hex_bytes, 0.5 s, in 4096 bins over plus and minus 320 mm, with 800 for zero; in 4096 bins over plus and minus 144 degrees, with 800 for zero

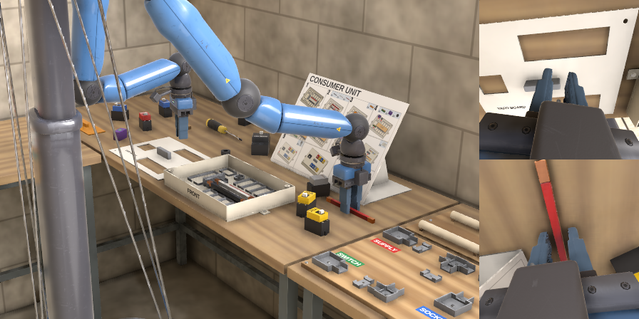R 298 835 1871, 0 100 0, -82 0 -57, 26. L -180 768 2283, 0 100 -1, 34 -1 -94, 20. Base. Camera 850, 0 35 94, 100 0 0

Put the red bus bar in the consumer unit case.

800800800800800800B916E24A9800800801648C90800800800
